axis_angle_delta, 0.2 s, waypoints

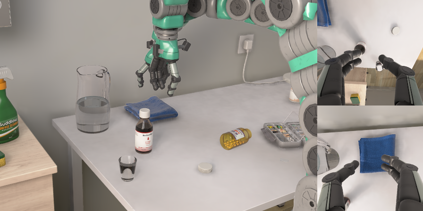R 883 -34 135, 34 0 -94, -17 -98 -6, 52, tips 0 -35 145, 12 34 147, -12 34 147. L 640 125 222, 0 0 -100, -99 15 0, 40, tips 0 29 146, 12 -28 146, -12 -28 146. Camera -219 951 656, 67 -63 -38, -67 -74 4

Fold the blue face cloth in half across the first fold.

right position: -0.1 -0.1 0.7; rotation: -0.19 0.98 -0.04 0.2; gripper: 5.2; thumb: 0.0 0.0 0.0; index: 0.0 0.0 0.0; middle: 0.0 0.0 0.0
left position: 0.0 0.0 0.0; thumb: 0.0 0.0 0.0; index: 0.0 0.0 0.0; middle: 0.0 0.0 0.0
